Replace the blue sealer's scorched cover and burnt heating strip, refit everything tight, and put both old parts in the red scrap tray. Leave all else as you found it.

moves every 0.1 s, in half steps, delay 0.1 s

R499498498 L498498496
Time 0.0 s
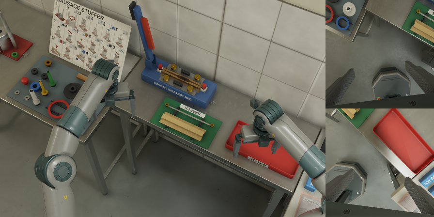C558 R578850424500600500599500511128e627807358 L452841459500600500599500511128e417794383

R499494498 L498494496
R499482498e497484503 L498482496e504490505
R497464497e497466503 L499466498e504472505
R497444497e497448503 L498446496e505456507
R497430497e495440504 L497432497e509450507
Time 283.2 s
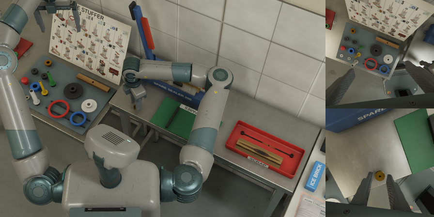C558 R467900507500600500550500414035e550837491 L398815542500600500600500501128e367769465

R499510498
hold
R500502500
hold
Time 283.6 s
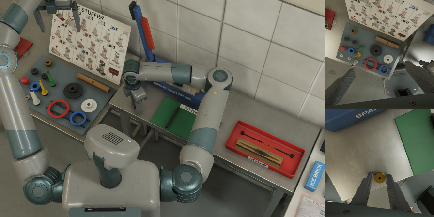C558 R467902507500600500550500414035e550838491 L398815541500600500600500501128e367769465

R502498499498500501481
R501498497
hold
hold
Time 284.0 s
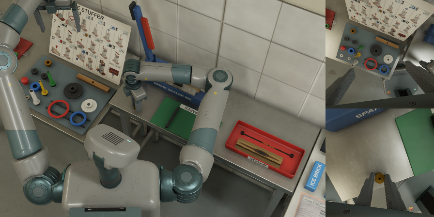C558 R467903507500600500550500414024e550838491 L398815541500600500600500501128e367769465

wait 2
R501492497
R502482499502496499500
R508460508502480499500
R519440518500460500500
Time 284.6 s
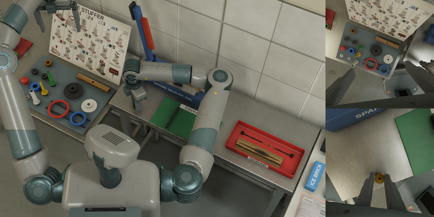C558 R467901507500600500551500414024e550837491 L398815542500600500600500501128e367769465

R539424540500438500500
R560420559500422500500
R577424578500414500500
R588434589500408500500
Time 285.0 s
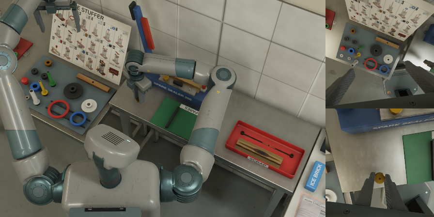C558 R473890514500600500577500436024e555831489 L398815541500600500600500501128e367769465

R590444594502406499500e534474483
R594454597502406499500e529480486
R594462599502406499500
R596472598502406499500
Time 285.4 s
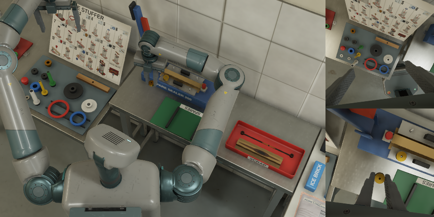C558 R488881529499600499598501483024e561827487 L398815542500600500600500501128e366769465

R594484599502406499500
R593496595502410499500
R577516578504422498500
R557530556504436498500
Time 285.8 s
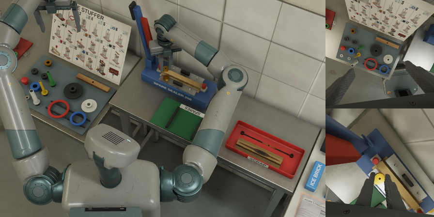C558 R503879545499600499594501533024e562828486 L398815542500600500600500501128e366769465

R531528532504458498500
hold
hold
hold
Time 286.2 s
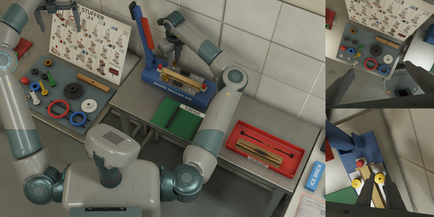C558 R508883551500600500584500554024e562829486 L398815542500600500600500501128e366769465

hold
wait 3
R498498496
hold
hold
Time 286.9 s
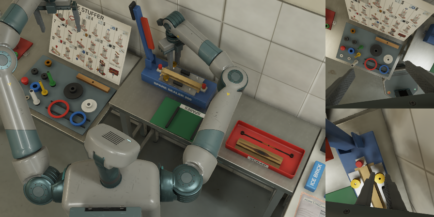C558 R508883551500600500584500554024e562830486 L398815542500600500600500501128e366769465

R499498498
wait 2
R499500498
R499502498
R499506498
R499510498
hold
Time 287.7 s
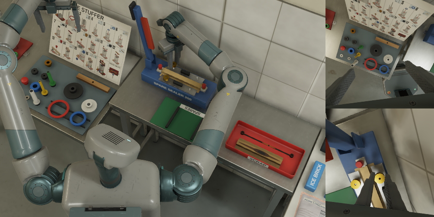C558 R508884551500600500584500554024e562830486 L398815541500600500600500501128e366769465

hold
hold
hold
R499506498
R499510498
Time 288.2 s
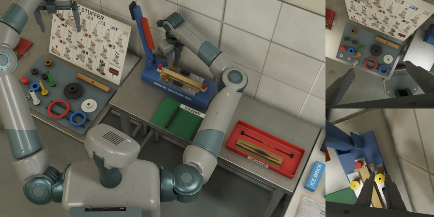C558 R508885551500600500584500554024e562831486 L398815541500600500600500501128e366769465

R499512498
R501508497500506500500
R501504497501544502500
R499500498502590504500
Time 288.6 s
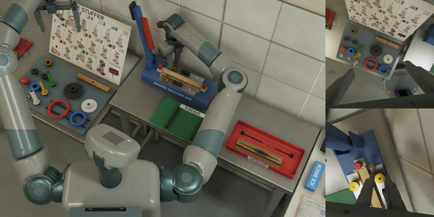C558 R508887551500600500585500553024e562832486 L398815541500600500600500501128e366769465

R499500498500624504500
R499500498500640504500
R499500498499644507500
R499500498499646507500
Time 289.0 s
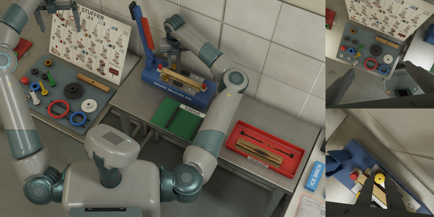C558 R508887551499600501599501490024e563832486 L398815541500600500600500501128e366769465

R499500498499646507500
R499500498499646507500
R499500498498648505500e502496499
R499498498496648506500
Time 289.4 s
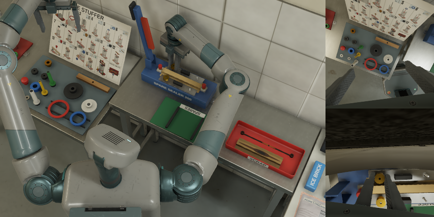C558 R508887551497600502561503421024e564832485 L398815541500600500600500501128e366769465

R499498498496648506500
R499498498495646504500
R498498496495646504500
R498498496495646504500
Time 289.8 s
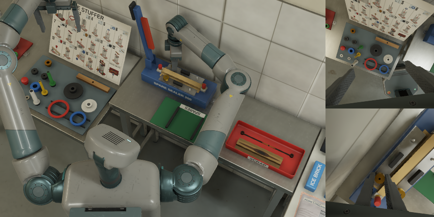C558 R508887551496600502483502401024e565832485 L398815541500600500600500501128e366769465

R499498498495646504500
R499498498495632504500
R497498499496556502500
R497498499500468500510
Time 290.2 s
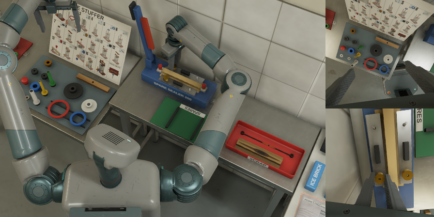C558 R508887551496600503419499441024e565832485 L398815541500600500600500501128e366769465

R497498499504398498509
R497498499504366498500
R499498498506356498500
R501498497506354498500
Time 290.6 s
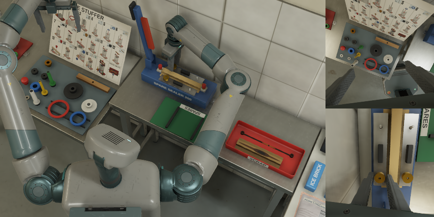C558 R508887551496600502457500410033e565832485 L398815542500600500600500501128e366769465

R501498497506354498500
R501498497505354496500
R499498498507354495500
R499498498507354497500
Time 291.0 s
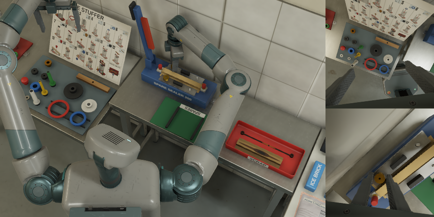C558 R508887551496600502536503407033e565833485 L398815541500600500600500501128e366769465

R499498498506354498500
R501498497506354498500
R499498498505354496500
R499498498507354495500
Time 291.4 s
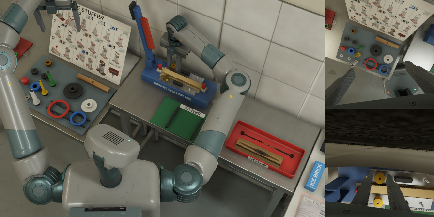C558 R508887551496600502592505462033e565833485 L398815541500600500600500501128e366769465

R499498498507352495500e494496502
R499498498506368498500
R501496497502444499500
R501496497498532501483
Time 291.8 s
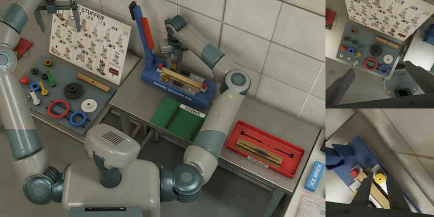C558 R508887551496600502592503538033e565833485 L398815542500600500600500501128e366769465

R501498497496602502500
R499498498494634502500
R499498498495644504500
R499498498495646504500
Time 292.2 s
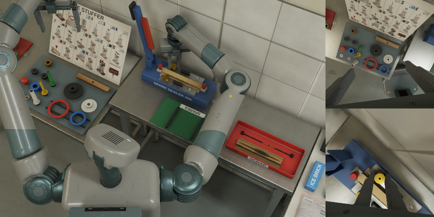C558 R508887551497600502599503490026e565832485 L398815541500600500600500501128e366769465

R499498498495646504500
R499498498495646504500
R499498498495646504500
R499498498495646504500
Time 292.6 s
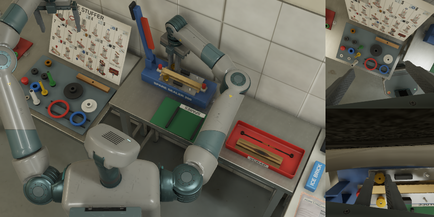C558 R508887551497600502561504421026e565833485 L398815541500600500600500501128e366769465

R499498498495648504500e496494502
R499498498495648504500
R499498498494648502500
R499498498494646502500
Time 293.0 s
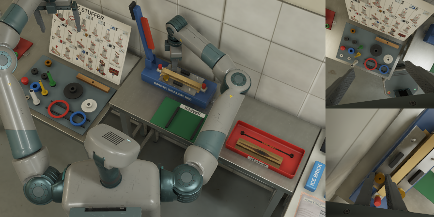C558 R508887551496600502483502401026e565832485 L398815541500600500600500500128e367769465

R499498498493646505500
R499496498495632504500
R499496498497556503500
R499496498500468500510
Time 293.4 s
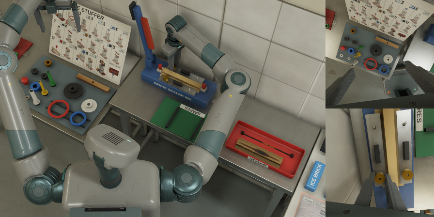C558 R508887551497600502419499441026e565832485 L398815541500600500600500501128e367769465

R499496498504398498507
R499496498506366498500
R499498498506356498500
R499500498506354498500
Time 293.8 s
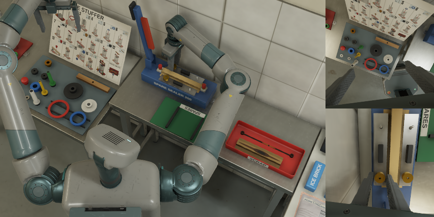C558 R508887551496600502457500410033e565832485 L398815542500600500600500501128e367769465

R499500498506354498500
R499498498506354498500
R501498497505354496500
R501496497507354495500
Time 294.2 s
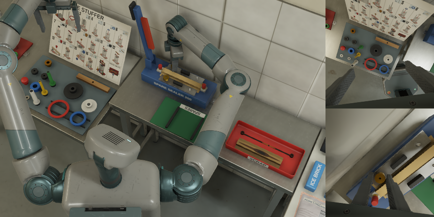C558 R508887551496600502536503407033e565833485 L398815542500600500600500501128e367769465

R498498496507354495500
R499498498506354498500
R499498498506352498500
R499498498506352498500
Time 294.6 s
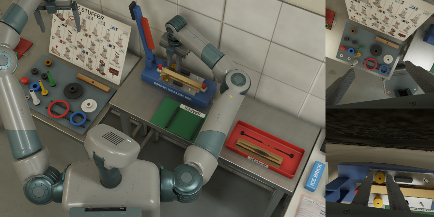C558 R508887551496600502592504462033e565833485 L398815541500600500600500501128e367769465

R501498497505352496500e493494503
R501498497505362496500
R499496498506400498500
R499496498504444498500
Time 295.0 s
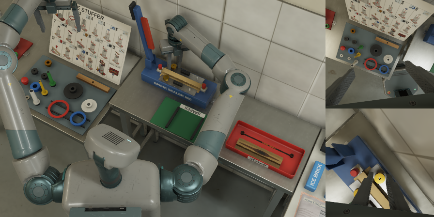C558 R508887551496600502592503540033e565832485 L398815542500600500600500501128e367769465

R499498498502478499500
hold
hold
hold
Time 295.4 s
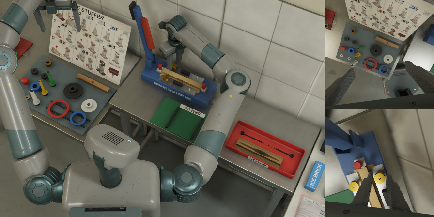C558 R508887551496600502584502555033e565832485 L398815542500600500600500501128e367769465

R500498496498546501483
R500498496496590502500
R501498497494628502500
R499498498495642504500
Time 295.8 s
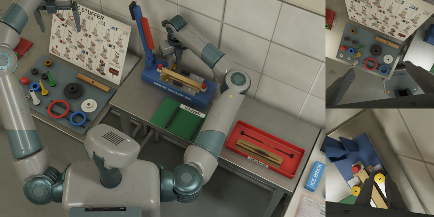C558 R508887551497600502598503520026e565832485 L398815542500600500600500501128e366769465

R498498496495646504500
R498498496495646504500
R498498496493646505500
R498498496494646507500
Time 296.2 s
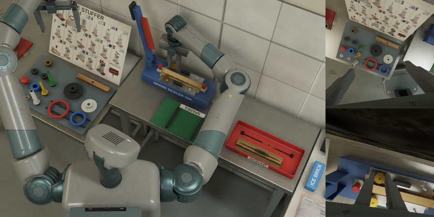C558 R508887551497600502582503443026e565832485 L398815542500600500600500501128e367769465

R498498496496646506500
R498498496495646504500
R499498498495646504500
R499498498495648504500
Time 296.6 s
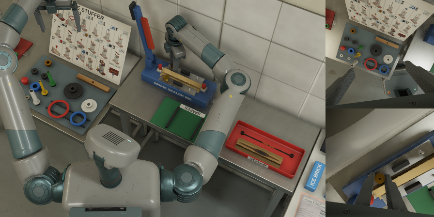C558 R508887551497600502514503401026e565832485 L398815541500600500600500501128e367769465

R499498498495648504500
R499498498495648504500e493494505
R499498498493646505500
R497496499493632505500
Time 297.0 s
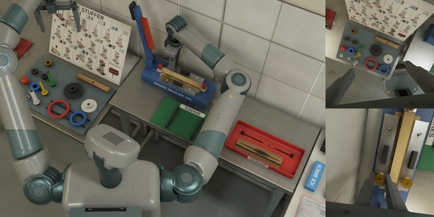C558 R508887551497600503437500422026e565832485 L398815541500600500600500501128e366769465

R497496499496556502500
R499498498500468500510
R499498498504398498507
R499498498506366498500
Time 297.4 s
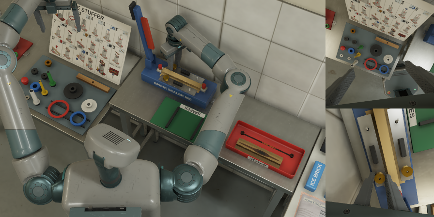C558 R508887551496600502432499427033e565832485 L398815542500600500600500501128e366769465

R499498498506356498500
R499496498506354498500
R499496498506354498500
R499498498506354498500
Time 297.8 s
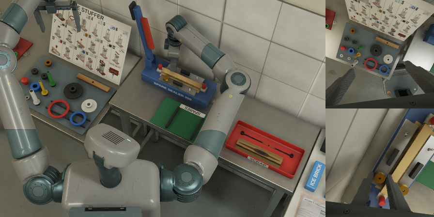C558 R508887551496600502506502400033e565832485 L398815541500600500600500501128e366769465

R499498498507354497500
R501498497507352497500
R501498497507352495500
R501498497505354496500
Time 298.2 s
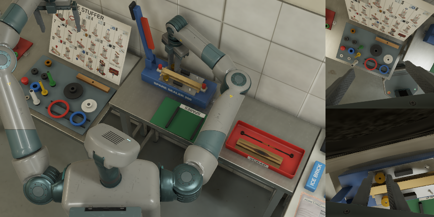C558 R508887551496600503577505436033e565833485 L398815542500600500600500501128e366769465

R498498496505354496500
R499498498505354496500
R499498498506354498500
R499498498506368498500
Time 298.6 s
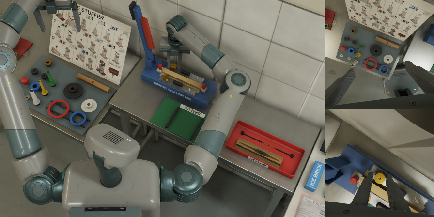C558 R508887551496600502599504513033e565833485 L398815542500600500600500501128e366769465

R499498498502444499500
R499498498500532500483
R499498498496602502500e494496502
R499498498494634502500
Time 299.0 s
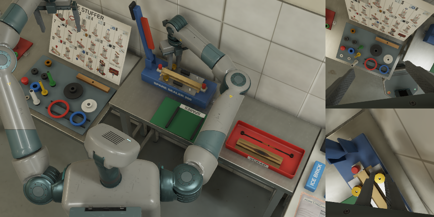C558 R508887551496600502598503519024e565833485 L398815541500600500600500501128e366769465

R499498498494644502500
R498498496495646504500
R498498496495646504500
R498498496495646504500
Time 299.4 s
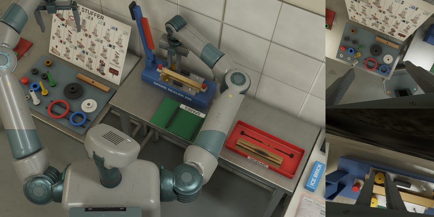C558 R508887551497600502582504443024e565832485 L398815542500600500600500501128e366769465

R498498496493646505500
R498498496495646504500
R499498498495646504500
R499498498495646504500
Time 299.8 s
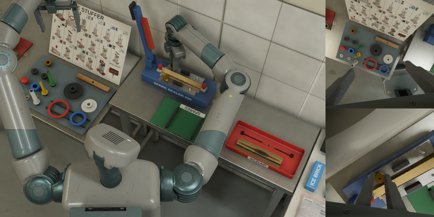C558 R508887551497600502514503401024e565832485 L398815542500600500600500501128e366769465

R499498498495648504500e496498502
R499498498495648504500
R499498498495648504500
R499498498495632504500
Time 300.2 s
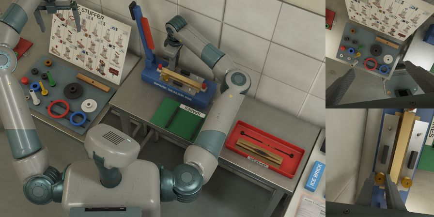C558 R508887551497600502437500422024e565832485 L398815541500600500600500501128e366769465

R499498498497556503500
R499498498500468500510
R499498498504398498509
R497498499506366498500
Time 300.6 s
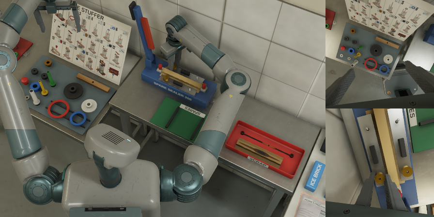C558 R508887551496600502432499426024e565832485 L398815541500600500600500501128e366769465

R497498499506356498500
R499498498506354498500
R499496498506354498500
R501496497506354498500
